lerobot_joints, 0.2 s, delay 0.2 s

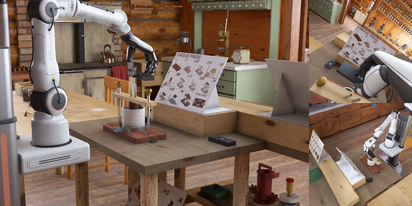R joints -14 -8 109 -29 49 17, 591 118 298, 3 5 -100, 99 -11 2, 44, tips 22 36 176, 29 101 178, 6 101 177, -18 101 173, -39 101 155. Torso joints 453. Base. Camera -691 -1715 567, 59 79 -18, 80 -60 0
{"j1.pos": -14.3, "j2.pos": -7.9, "j3.pos": 109.4, "j4.pos": -28.6, "j5.pos": 49.5, "j6.pos": 16.9, "grip.pos": 32, "thumb_x.pos": 22.1, "thumb_y.pos": 35.7, "thumb_z.pos": 176.0, "index_x.pos": 29.0, "index_y.pos": 101.1, "index_z.pos": 177.5, "middle_x.pos": 5.5, "middle_y.pos": 101.4, "middle_z.pos": 177.1, "ring_x.pos": -17.9, "ring_y.pos": 100.6, "ring_z.pos": 173.1, "little_x.pos": -39.2, "little_y.pos": 100.5, "little_z.pos": 155.3, "t1.pos": 452.6, "forward.pos": 0.0, "left.pos": 0.0, "turn_left.pos": 0.0}

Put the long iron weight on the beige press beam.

{"j1.pos": -13.1, "j2.pos": -16.2, "j3.pos": 117.3, "j4.pos": -25.6, "j5.pos": 49.8, "j6.pos": 11.8, "grip.pos": 22, "thumb_x.pos": 22.1, "thumb_y.pos": 64.8, "thumb_z.pos": 167.0, "index_x.pos": 28.7, "index_y.pos": 84.5, "index_z.pos": 173.5, "middle_x.pos": 5.8, "middle_y.pos": 95.4, "middle_z.pos": 175.0, "ring_x.pos": -16.9, "ring_y.pos": 95.6, "ring_z.pos": 172.1, "little_x.pos": -39.1, "little_y.pos": 100.4, "little_z.pos": 155.3, "t1.pos": 453.0, "forward.pos": 0.0, "left.pos": 0.1, "turn_left.pos": 0.0}
